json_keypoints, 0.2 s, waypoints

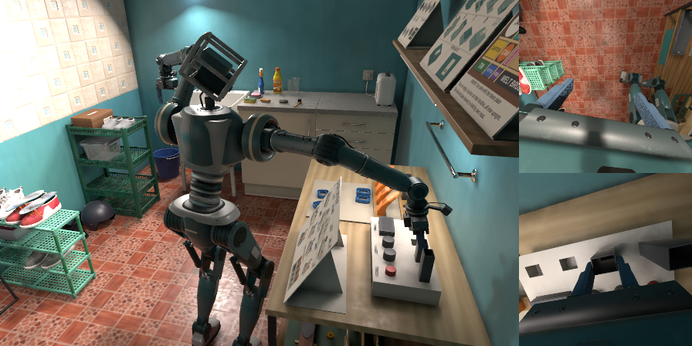R 52 -810 126, 6 -21 -97, -97 -25 -1, 39. L 314 474 412, 0 0 -100, 0 -100 0, 110. Base. Camera -1070 -838 870, 79 45 -43, 49 -87 -3
{"right": {"points": [44.5, -783.9, 243.1, 80.7, -802.3, 126.4, 23.6, -817.0, 125.9]}, "left": {"points": [313.9, 474.1, 531.8, 313.7, 409.3, 411.7, 314.0, 539.3, 411.9]}, "base": [0.0, 0.0, 0.000]}

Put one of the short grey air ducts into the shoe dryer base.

{"right": {"points": [44.5, -783.8, 238.1, 75.9, -803.5, 121.4, 28.4, -815.8, 121.0]}, "left": {"points": [313.8, 474.2, 531.9, 313.7, 409.4, 411.8, 313.9, 539.4, 412.0]}, "base": [0.0, -0.1, 0.000]}
